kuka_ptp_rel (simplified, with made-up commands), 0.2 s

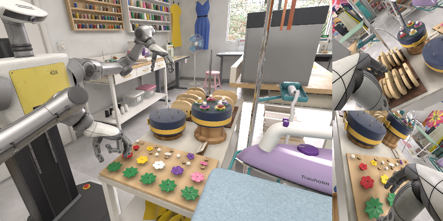R joints 60 53 -53 132 -123 77 -131, 450 -60 76, 0 0 -100, 78 62 0, 63, tips 12 11 134, 26 90 135, 6 91 135, -11 43 71. L joints -10 78 50 113 -94 96 -168, 403 503 268, 0 0 -100, -100 0 0, 104, tips 9 10 133, 25 -112 135, 6 -113 135, -11 -113 131. Torso joints 576. Base. Camera 831 -468 452, -36 85 -38, 93 37 -5

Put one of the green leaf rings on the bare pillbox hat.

R: PTP_REL {A1 -1.26, A2 -0.31, A3 -1.05, A4 -0.27, A5 -1.40, A6 -1.29, A7 -0.77}
R: GRIP(63.0)
